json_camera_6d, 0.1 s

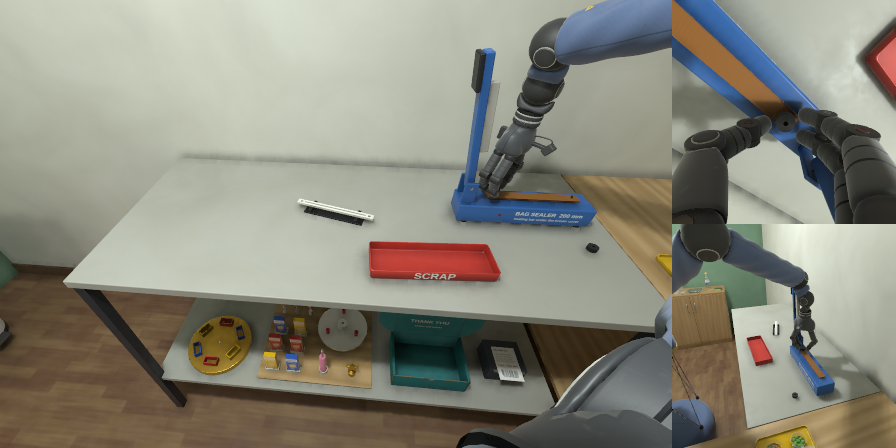R 442 -106 867, -5 75 66, -81 36 -47, 32, tips 0 -28 176, 15 27 179, -15 27 178. Camera 589, 0 -76 -65
{"arm": {"position": [0.442, -0.106, 0.867], "rotation": [0.585, 0.555, -0.591, -0.810, 0.356, -0.467], "gripper": 0.032, "thumb": [0.000, -0.028, 0.176], "index": [0.015, 0.027, 0.179], "middle": [-0.015, 0.027, 0.178]}}

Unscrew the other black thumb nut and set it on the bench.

{"arm": {"position": [0.442, -0.105, 0.866], "rotation": [0.179, 0.654, -0.735, -0.983, 0.081, -0.166], "gripper": 0.033, "thumb": [0.000, -0.027, 0.176], "index": [0.015, 0.027, 0.178], "middle": [-0.015, 0.027, 0.178]}}
